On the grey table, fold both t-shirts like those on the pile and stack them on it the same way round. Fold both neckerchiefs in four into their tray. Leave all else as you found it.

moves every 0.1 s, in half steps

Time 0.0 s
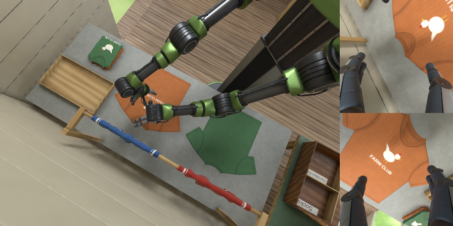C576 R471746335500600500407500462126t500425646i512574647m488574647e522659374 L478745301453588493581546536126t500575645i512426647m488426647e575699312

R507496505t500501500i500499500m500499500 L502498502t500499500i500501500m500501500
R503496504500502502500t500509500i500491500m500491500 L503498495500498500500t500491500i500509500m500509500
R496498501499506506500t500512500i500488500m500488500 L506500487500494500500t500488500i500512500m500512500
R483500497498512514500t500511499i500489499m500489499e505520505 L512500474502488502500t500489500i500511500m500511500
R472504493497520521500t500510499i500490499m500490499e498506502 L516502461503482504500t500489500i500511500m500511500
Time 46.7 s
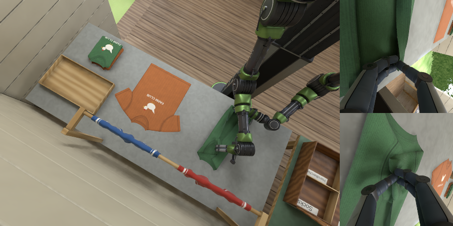C576 R590779262443582508419442510000t500495645i512505647m488507647e610714346 L626781328443571541443430542000t500507645i512496646m488495647e727720351

R502494502t500507494i500496496m500494495 L502494502t500492494i500505496m500505496
R502492500t500490499i500511499m500509499 L502490502t500508499i500491499m500491499
R502492500t500483500i500514500m500514500 L502490502t500513500i500486500m500487500
Rt500482502i500517501m500515501 Lt500515502i500485501m500486501
Rt500490501i500510501m500509501 Lt500509501i500491501m500491501
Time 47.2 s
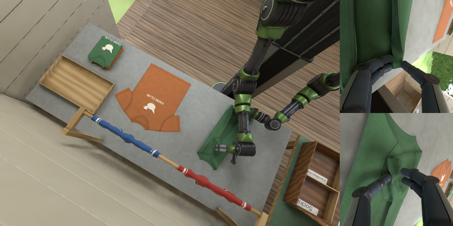C576 R590778262443582508419442510024t500478645i512519646m488520647e610714346 L626780328443571541443430542020t500520645i512482646m488482646e727720352

Rt500497500i500504500m500503500 Lt500503501m500497501
hold
Rt500501500 Lt500499500i500501500
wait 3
R498498502499500494500 L500498502498500498500
R496498503498500490500 L500498502495500495500
R494498503497500482500 L500498502492500487500
R494500503496500476500 L502500502487500482500
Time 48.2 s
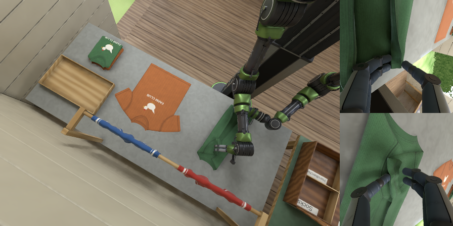C576 R590778262447585507416447511026t500478645i512521646m488521647e610714346 L627780328445574540440433543022t500520645i512481646m488481647e728720352

R492500503495500468500 L502498500484500478500
R490502504494500465500 L502498500482498477500
R492500503494500463500 L502498500481498475500
R493502505494500463500 L504498499479500473500
R495502505493500461500 L504500499479500471500
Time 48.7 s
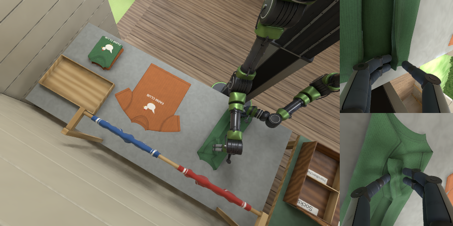C576 R589778262468595504406468512026t500478645i512521646m488521647e605715347 L627780328459586530430449550022t500520645i512481646m488481647e731720351

R497504505495500460500 L504500499479500469500
R496504503495500460500 L504500499478500467500
R498502502496500462500 L506498497476500468500
R498500502494500465500 L507498495477500470500
R502500502494500466500 L507498495477500471500
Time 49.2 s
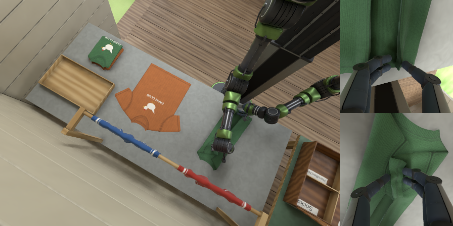C576 R589779263493600501401493513026t500478645i512521646m488521647e600714347 L629780326478596516422472556022t500520645i512481646m488481647e732720346

R516500499495500472500 L511498492479500471500
R532500497496500478500 L515498491479500473500
R546500496499500484500 L518498489479498473500
R556498495498500486500 L520496486481500475500
R558496494 L522490486484500480500
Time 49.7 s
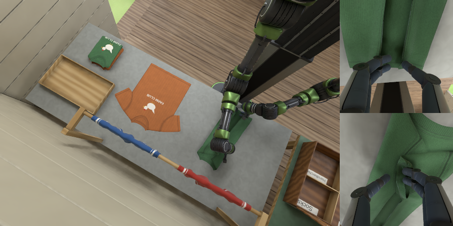C576 R596779262507600499401507513026t500478645i512521646m488521647e599714347 L632780324495600503419494558022t500520645i512481646m488481647e730721343

R558494494499500494500 L526484483
R550490496 L528472483495500493500
R538484498 L530464483
R526478498500504502500 L530458483
R512472500501510504500 L529458481
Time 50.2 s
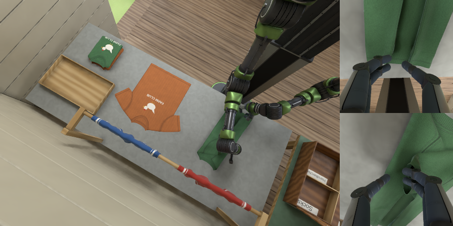C576 R604777261508600499401508514026t500478645i512521646m488521647e602714347 L637775320499600500419499558022t500520645i512481646m488481647e731721344

R504466499501512508500 L529460481
R498460498502514510500 L529464481
R493454497502512510500 L529466481
R491454497501512508500 L528468483
R489458498501510506500 L522474486
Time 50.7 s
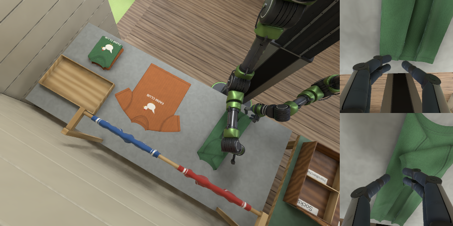C576 R603769260502600499402502522026t500478645i512521646m488521647e603715349 L643768316500600500419499558022t500520645i512481646m488481647e732720347

R491466497501508506500 L518480489
R493476497
R496486499
hold
hold
